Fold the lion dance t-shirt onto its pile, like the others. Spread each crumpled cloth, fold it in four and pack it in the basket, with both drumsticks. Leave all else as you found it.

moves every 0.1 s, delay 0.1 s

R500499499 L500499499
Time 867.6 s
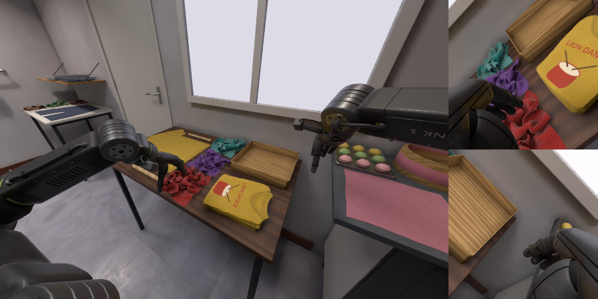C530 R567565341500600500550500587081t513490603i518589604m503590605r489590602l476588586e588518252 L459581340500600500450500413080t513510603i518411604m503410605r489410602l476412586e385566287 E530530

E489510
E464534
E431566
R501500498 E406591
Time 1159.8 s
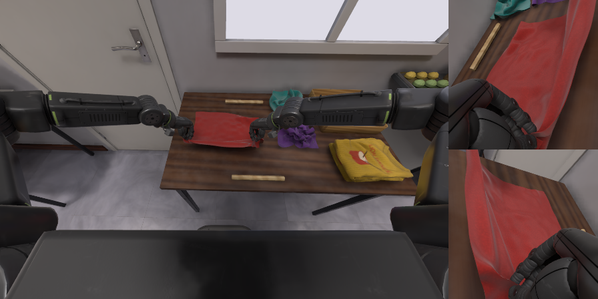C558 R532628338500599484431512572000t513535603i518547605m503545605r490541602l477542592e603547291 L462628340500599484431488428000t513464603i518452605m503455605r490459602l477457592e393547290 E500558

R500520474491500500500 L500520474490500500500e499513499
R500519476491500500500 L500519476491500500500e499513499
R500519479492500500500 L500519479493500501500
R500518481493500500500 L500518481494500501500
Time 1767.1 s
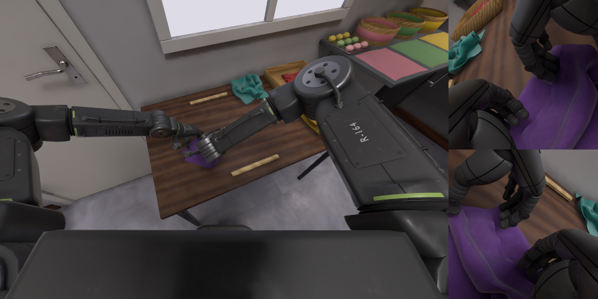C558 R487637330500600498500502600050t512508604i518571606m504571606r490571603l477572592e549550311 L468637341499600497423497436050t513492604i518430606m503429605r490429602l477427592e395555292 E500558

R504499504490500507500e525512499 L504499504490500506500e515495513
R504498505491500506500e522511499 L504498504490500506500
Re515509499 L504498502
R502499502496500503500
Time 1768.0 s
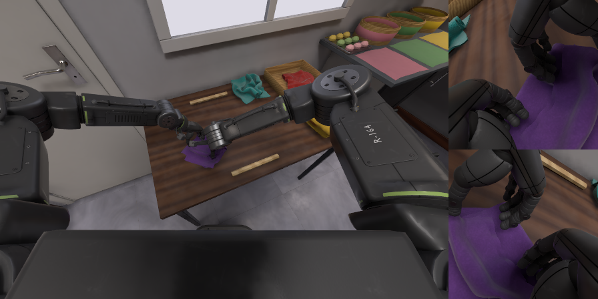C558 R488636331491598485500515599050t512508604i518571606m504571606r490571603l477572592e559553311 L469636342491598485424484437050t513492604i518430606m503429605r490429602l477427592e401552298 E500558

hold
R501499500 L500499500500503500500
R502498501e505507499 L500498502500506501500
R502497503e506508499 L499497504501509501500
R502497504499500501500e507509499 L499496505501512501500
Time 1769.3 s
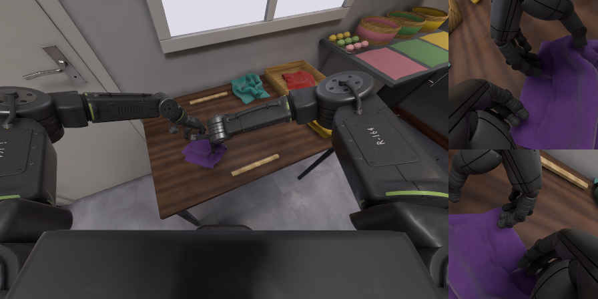C558 R488635335490598482499518598050t512508604i518571606m504571606r490571603l477572592e561556311 L467635347485599492408483464050t513492604i518430606m503429605r490429602l477427592e403555298 E500558

R498500504498500502500 L499498504501510501500
R498500503 L499499504501509501500
R497501503498500502500 L499499503501507500500
R496501503 L499499502501505500500
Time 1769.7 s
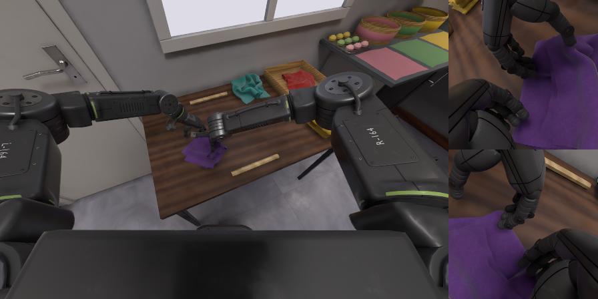C558 R487635336488597480499520598050t512508604i518571606m504571606r490571603l477572592e561556311 L467634349483598494405483474050t513492604i518430606m503429605r490429602l477427592e404556299 E500558

R495502502499500501500 L500499501501504500500
R495502501499500501500 L500500500
R495503501498500501500 L500503500
R496503500 L500508499
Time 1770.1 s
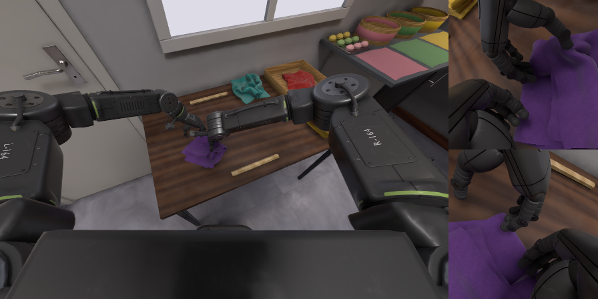C558 R486636337487597478499522598050t512508604i518571606m504571606r490571603l477572592e560557311 L466634350483599496404483478050t513492604i518430606m503429605r490429602l477427592e404557299 E500558

R496503500499500501500 L501512499
R497502499499500501500 L501514499
R498501499 L501511499
hold
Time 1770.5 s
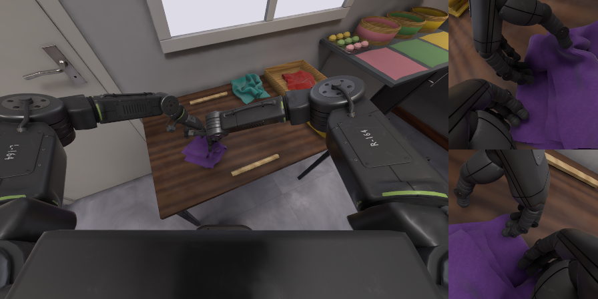C558 R484637338486596477498523597050t512508604i518571606m504571606r490571603l477572592e559558311 L466638350483599496404483478050t513492604i518430606m503429605r490429602l477427592e405559299 E500558

hold
hold
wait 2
L500501499
L500502499
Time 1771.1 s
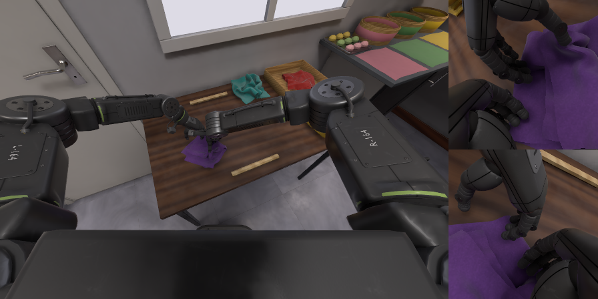C558 R484637338486596477498523597050t512508604i518571606m504571606r490571603l477572592e559559311 L466639350483599496404483478050t513492604i518430606m503429605r490429602l477427592e405560299 E500558

L500503499
L500503499
L500503499
L500503499
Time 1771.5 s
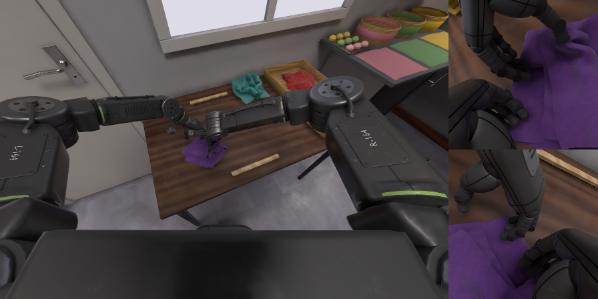C558 R484637338486596477498523597050t512508604i518571606m504571606r490571603l477572592e559559311 L466640350483599496404483478050t513492604i518430606m503429605r490429602l477427592e405561299 E500558

L500503498
L500503498
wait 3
R498503497
R496506495
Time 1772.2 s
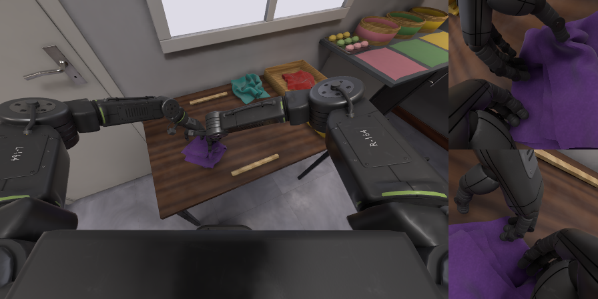C558 R484637338486596477498523597050t512508604i518571606m504571606r490571603l477572592e559559311 L466641350484599496404483478050t513492604i518430606m503430605r490429602l477427592e405561299 E500558

R494507492
R493505490 Li500499499
R492503488 Lm500499501
R491501486500501501500
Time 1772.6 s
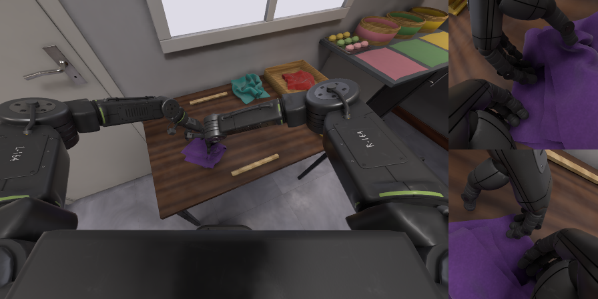C558 R482639336486596477499523597050t512508604i518571606m504571606r490571603l477572592e558560311 L466641350484599496404484478050t513492604i518430605m503430605r490429602l477427592e405561299 E500558

R491500485 Li500499500
R491500485e493501500 Li500500501
R491500486500500500500e492500500
R491500486e491500500
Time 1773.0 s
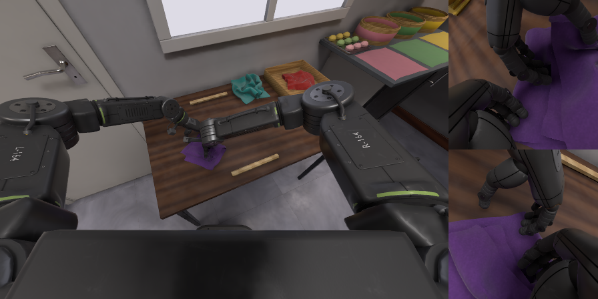C558 R480639332485596477499523597050t512508604i518571606m504571606r490571603l477572592e556561311 L466641350484599496404484478050t513492604i518429605m503430605r490429602l477427592e405561299 E500558

R490500486r500500499e491501500
R491500486e492502500
R491499487e491502500
R491499487e491501500 Lm500498501
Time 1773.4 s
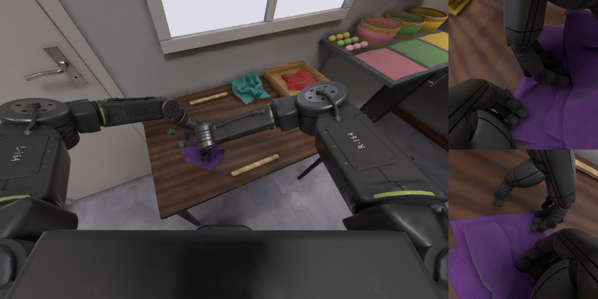C558 R477640329485596477499523597050t512508604i518571606m504571606r490571602l477572592e553562311 L466641350484599496404484478050t513492604i518429606m503430605r490429602l477427592e405562300 E500558

R491499486
R491500486
R491500486
R491499486r500499501
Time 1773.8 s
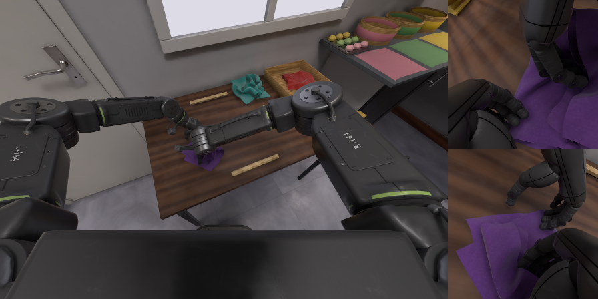C558 R474639325486596477499523597050t513508604i518571606m504571606r490572602l477572592e550562311 L466641350484599496404484478050t513492604i518429606m503429605r490429602l477427592e405562299 E500558

R491499486
R492499486r500498501 Li500500499
R492500486r500497500 Lm500498502
R492500486
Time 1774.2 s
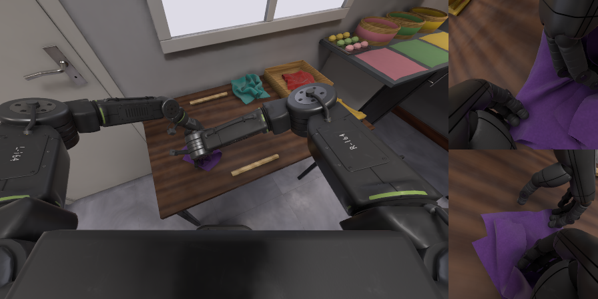C558 R471639320486596477499523597051t513508604i518571606m504571606r490572603l477572592e548562311 L466641350484599496404484478050t513492604i518430605m503429605r490429602l477427592e405562300 E500558

R494500490 Li500499500
hold
R499500497
hold
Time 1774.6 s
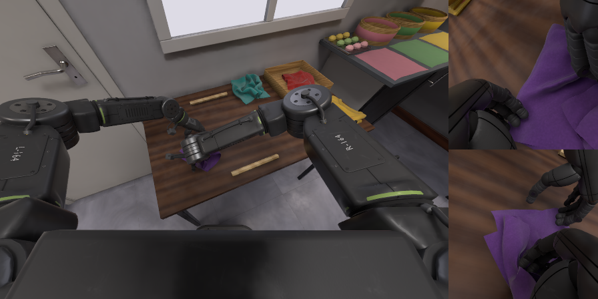C558 R469639317486596477499523597051t513508604i518571606m504571606r490570602l477572592e546563311 L466641350484599497404484478050t513492604i518429605m503430606r490429602l477427592e405561300 E500558

Ri500499499r500501500 L500502499m500497501
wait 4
R496499497501500500500 Lm500497500
R491499495e491506498
R487500493501499499500i500500501e488510497 Lm500496500
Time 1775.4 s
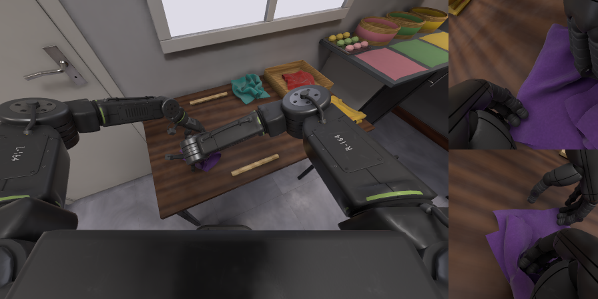C558 R468639317486596477499523597050t513508604i518570605m504571606r490571602l477572592e546563310 L466641350484599496404483478050t513492604i518429605m504430605r490429602l477427592e405561300 E500558

R485500493i500501501e488514496
R485500493e489514496
R485500492501500500500e489515495 Lm499497501
R485500492e489514495 L500502499
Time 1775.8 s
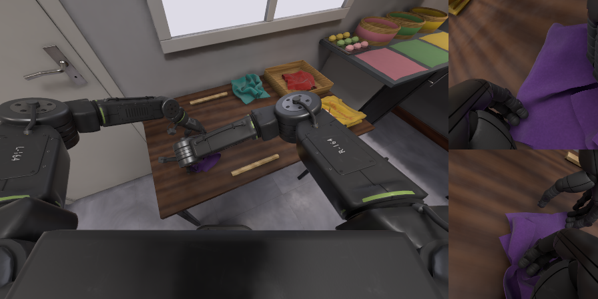C558 R464639315487597477498523597051t513508604i518571606m504571606r490571602l477572592e542566309 L466641350484599496404483478050t513492604i518429605m504429605r490429602l477427592e405561300 E500558

R486501492e488516494
R485500493e489515494
R485500492e490514494 Lm500497502
R486500492e489513494
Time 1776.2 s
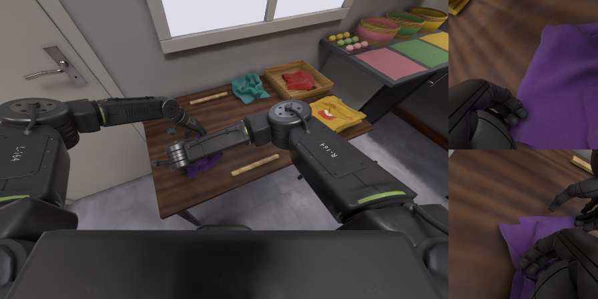C558 R459639313487597478499522598051t513508604i518571606m504571606r490571602l477572592e539571308 L466641350484599496404483478050t513492604i518429605m503429605r490429602l477427592e405562300 E500558

R486500491e489514493
R486500491e489514493
R487500491e490513493
R490499494e492511494 Lm499497501
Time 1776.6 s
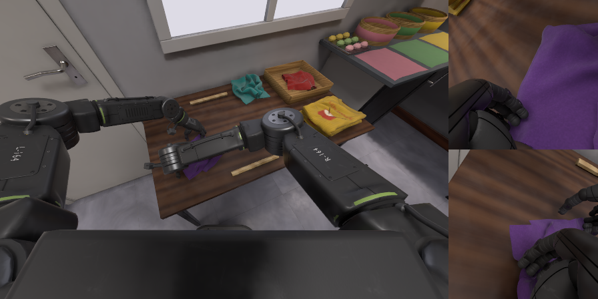C558 R455640310487597478499522598051t513508604i518571606m504571606r490571602l477572592e535575306 L466641350484599496404484478050t513492604i518429605m504429605r490429602l477427592e405562300 E500558

Re496505497
hold
R500500499 L501502499
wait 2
R501491497e498491503
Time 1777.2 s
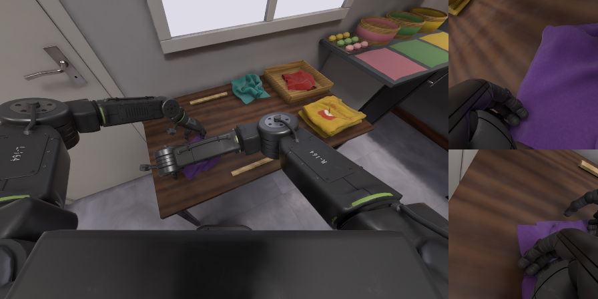C558 R453640309487597478499522598051t513508604i518571606m504571606r490571602l477572592e533577305 L466641350484599496404484478050t513492604i518429605m503429605r490429602l477427592e405562300 E500558

R501483495501500499500e495478506
R503475493503500498500e492467508
R506472492504500497500e493458509
R516471494504500497500e500454510
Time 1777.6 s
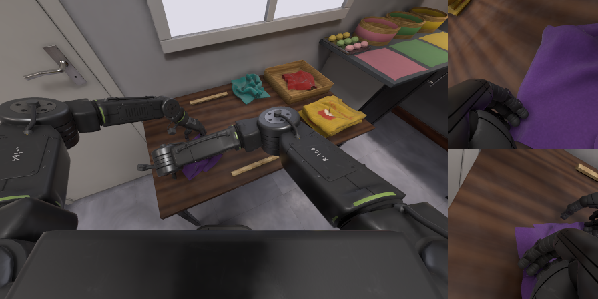C558 R453636308487597479499521598051t513508604i518571606m504571606r490571602l477572592e532573306 L466641350484599496404483478050t513492604i518429605m503430605r490429602l477427592e405562300 E500558

R527471497505500497500e510450511
R539473502505500496500e521453511
R547476507505500496500e530459510
R550482510505500496500e534462508
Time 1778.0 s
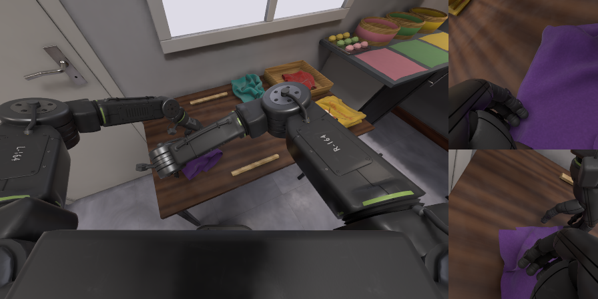C558 R459627307490598484499516599051t513508604i518571606m504571606r490571602l477572592e534559309 L466641350484599496404484478050t513492604i518429605m503430605r490429602l477427592e406562300 E500558

R549487513504500497500e533461505
R548491514504499497500e530457502
R548494515503499497500e528460499 Lm500496501
R547495516503498497500e534469499
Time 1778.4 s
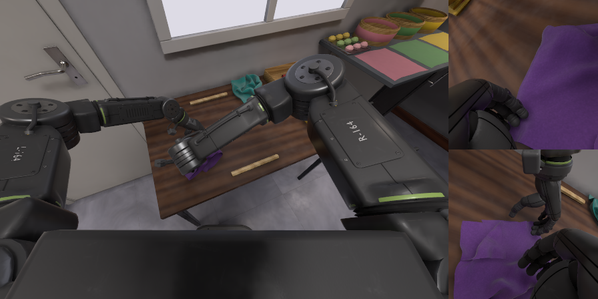C558 R473623311493599489499511599051t513508604i518571606m504571606r490571602l477572592e543547311 L466641350484599496404483478050t513492604i518429605m503430605r490429602l477427592e405562300 E500558

R546496517503498498500e537479498
R544497516502498498500e540486498 L500502499
R541498515502498499500e539490497
R536498514501498499500e535492496
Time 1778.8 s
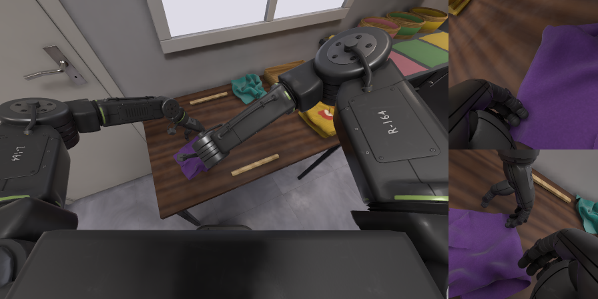C558 R487622316495600493498507600051t513508604i518571606m504571606r490571602l477572592e554538311 L466641350484599496404483478050t513492604i518429605m503429605r490429602l477427592e405562300 E500558

R530499512501498499500e528494495
R520499509
R512500505
hold
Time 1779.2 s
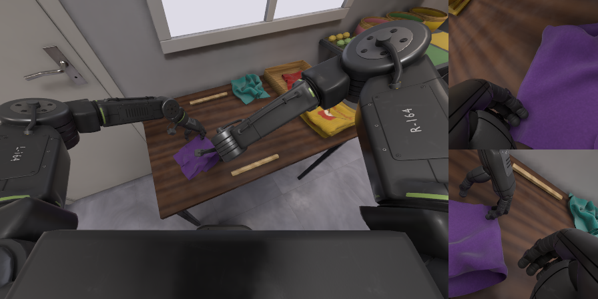C558 R497621320496600494496506600051t513508604i518571606m504571606r490571602l477572592e563536309 L466641350484599496404483478050t513492604i518429605m503430605r490429602l477427592e405561300 E500558

R502500500
hold
hold
R496501499499499499500 L499496498
R492503499 L498490498
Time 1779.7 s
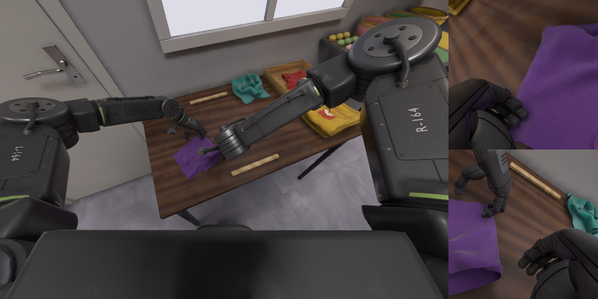C558 R498621321496600494495506600051t513508604i518571606m504571606r490571602l477572592e564536309 L466640350484599496404483478050t513492604i518429605m503430605r490429602l477427592e405561300 E500558

R487505498498498498500 L497485497m499496501
R484507497498498498500 L496483496
R482509497497497497500 L494483491500501500500m500502499
R482510498 L492486486500502500500m501503499
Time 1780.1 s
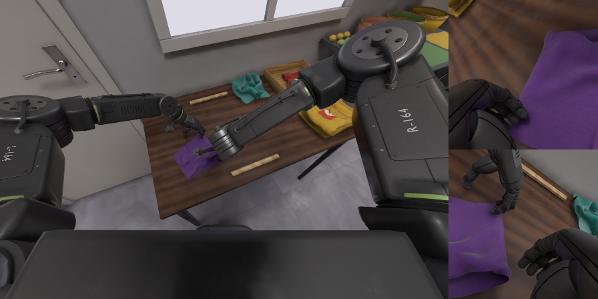C558 R494623320499600492494508599051t513508604i518571606m504571606r490571602l477572592e561537309 L465637349483599496404483478052t513492604i518429605m503426606r490429602l477427592e404559298 E500558

R483513499497498498500 L491489478500504500500m501503499
R484515501496499499500 L489491471500505500500e481490486
R485517502496499499500 L490492465500507500500
R486519503496499500500e490522503 L491494462499507500500
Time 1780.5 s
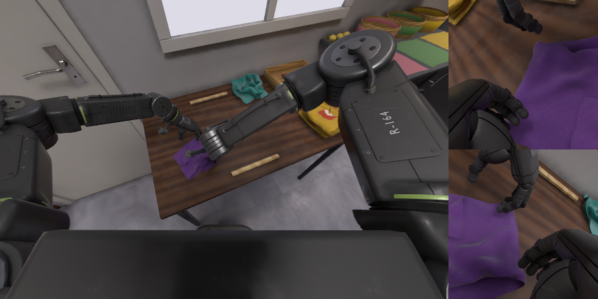C558 R490626320501599488492512599051t513508604i518571606m504571606r490571602l477572592e555540310 L462634344483599497403483481050t513492604i518429605m504429605r490429602l477427592e399557295 E500558

R488521504496500500500e493527502 L493497464499507500500
R491522503497500500500e496529503 L495501467499507500500e485498486
R495521502498500500500e496524501 L496506471499507500500
R498519501e495517501 L498509474499506500500
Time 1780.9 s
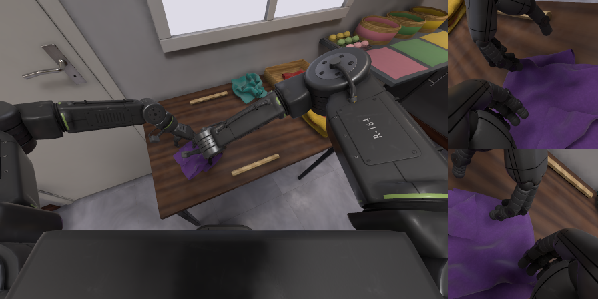C558 R486632321502599484492516598051t513508604i518571606m504571606r490571602l477572592e552546311 L460632334483599498402483488050t513492604i518429605m504429605r490429602l477427592e393555290 E500558

R500518500e497513500 L499512477499505500500
R500515499 L500511481500504500500
R500509499 L500508487500503500500
hold
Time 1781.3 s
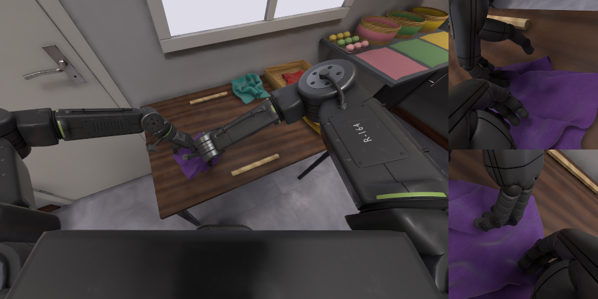C558 R485638321502599483492517598051t513508604i518571606m504571606r490571602l477572592e551551312 L459636326483599499402483494050t513492604i518429605m504429605r490429602l477427592e390556288 E500558

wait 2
R501500499
hold
R501500499
R501501499
R501502499
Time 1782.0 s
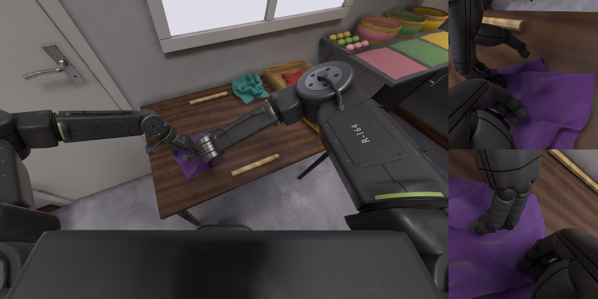C558 R485639321502599483492517598051t513508604i518571606m504571606r490571602l477572592e551552312 L459637325483599499402483495050t513492604i518429605m504429605r490429602l477427592e390556287 E500558

R501502499
R501503499
R501503498
R501503498
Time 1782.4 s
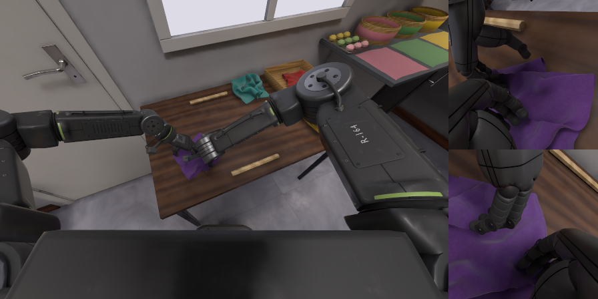C558 R485640321502599483492517598051t513508604i518571606m504571606r490571602l477572592e551553311 L459637325483599499402483495050t513492604i518429605m504429605r490429602l477427592e390556287 E500558

R501503498
hold
R501501499
R501501499499500500500i500499499
hold
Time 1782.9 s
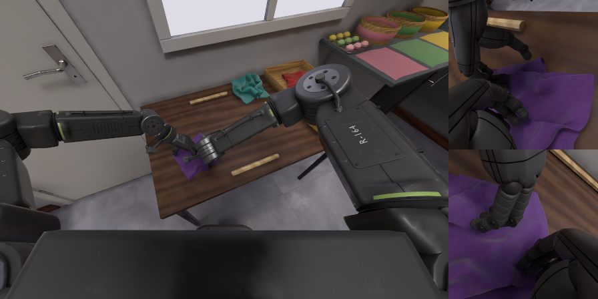C558 R485640321502599484492516598051t513508604i518571606m503571605r490571602l477572592e551553312 L459637325483599499402483495050t513492604i518429605m504429605r490429602l477427592e390556287 E500558

hold
hold
L506503499500500501500
Ri500500501 L509506498500500502500
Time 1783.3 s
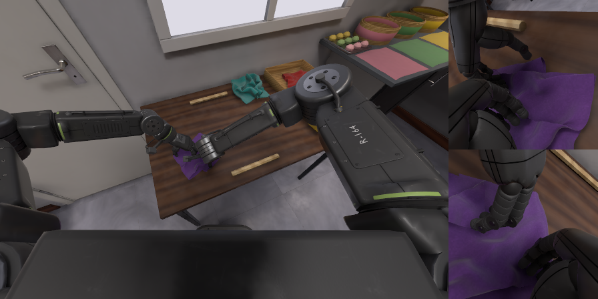C558 R485640321502599483492517598050t513508604i518570605m504571605r490571602l477572592e551553312 L459637325483599499402483495050t513492604i518429605m504429605r490429602l477427592e390556287 E500558

R501502498 L506508498
Rm500500499 L500508499500500502500
L493506499
R501501498r500500499 L489504499
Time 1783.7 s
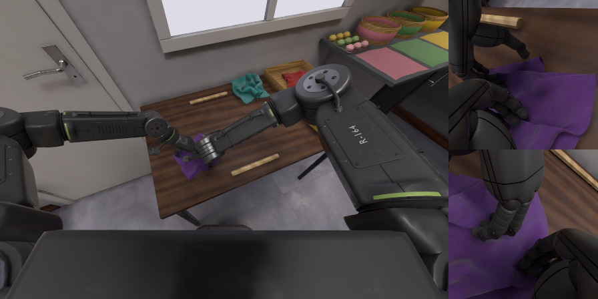C558 R485640321502599483492517598050t513508604i518571606m504570605r490571602l477572592e550553312 L460639325481598499402481495050t513492604i518429605m504429605r490429602l477427592e391557289 E500558

Rm500500501 L487501499
R501502499m500500501 L486500499
L485499499
Rr500500501 L484499499
